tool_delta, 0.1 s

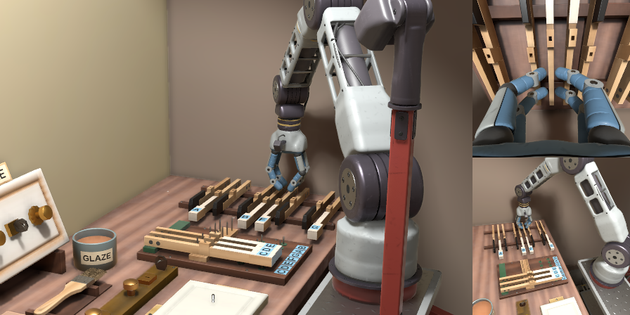R 137 643 1956, -1 100 0, -93 -1 37, 13, tips 18 -15 147, 18 14 147, -18 14 147, -18 -14 146. Camera 708, 0 28 96, 100 -1 0

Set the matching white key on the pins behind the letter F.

R500500503500500500501i500500500m500500500r500500500
